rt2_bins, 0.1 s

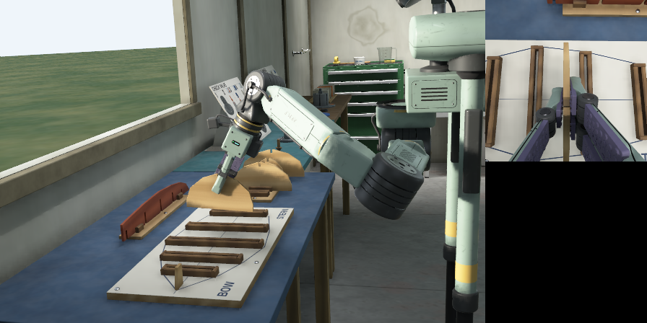R 637 159 137, 48 -1 -88, -1 -100 1, 5. Base. Camera 252 1395 477, 25 -94 -22, -97 -24 -6

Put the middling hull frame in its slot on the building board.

0 128 147 126 128 128 128 254 128 128 128
